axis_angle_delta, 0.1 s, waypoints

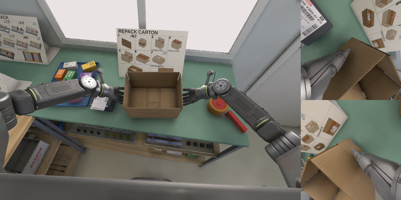R 538 -112 995, 0 100 -6, 30 -6 -95, 22, tips 47 87 63, 22 116 85, 4 128 87, -15 119 85, -34 104 71. L 533 119 996, 5 -100 -5, -30 -7 95, 28, tips 46 -87 63, 23 -122 78, 3 -133 81, -15 -123 78, -33 -103 71. Base. Head 3 57. Camera 125 3 1575, 54 2 -84, 4 -100 0

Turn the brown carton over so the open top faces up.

right position: 1.0 0.1 -0.9; rotation: 0.30 0.94 0.14 8.9; gripper: 0.7; thumb: 0.0 0.0 0.0; index: 0.0 -0.2 0.2; middle: 0.0 -0.7 0.7; ring: 0.0 -0.1 0.0; little: 0.0 0.0 0.0
left position: 1.0 0.0 -1.0; rotation: -0.36 0.93 -0.11 8.8; gripper: 1.3; thumb: 0.0 0.0 0.0; index: -0.1 0.2 0.2; middle: 0.1 1.0 1.2; ring: 0.0 0.3 0.2; little: 0.0 0.1 0.0
base: 0.0 -0.1 0.0
head: -0.9 -0.2
